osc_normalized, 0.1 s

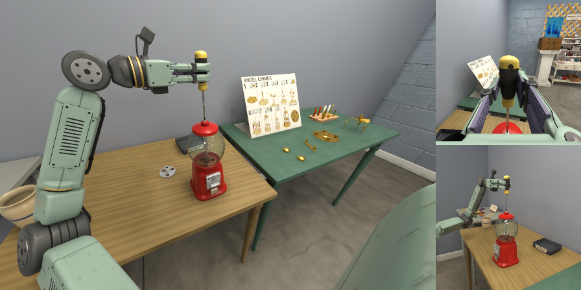R 636 -258 470, 1 -100 -6, -100 -1 1, 31. Base. Camera 230 -49 523, 70 -46 -55, -55 -83 0

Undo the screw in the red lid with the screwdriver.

[-0.005, 0.002, 0.000, 0.001, 0.006, 0.113, 0.69, 0.000, 0.000, 0.000]
